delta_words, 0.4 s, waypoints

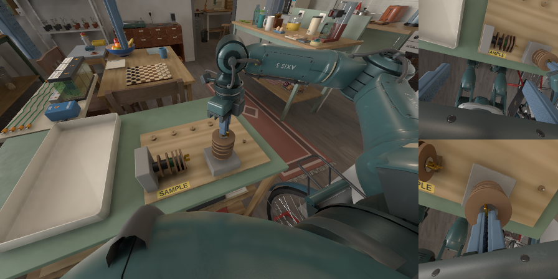R 46 304 331, 1 100 0, 59 -1 81, 3. L -196 58 254, 0 100 0, 93 0 37, 110. Base. Head -22 46. Camera 482, 0 73 69, 100 0 0

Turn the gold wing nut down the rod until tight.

R left 1 cw 18 open 38 L left 1 down 1 tipaway 0 E500500
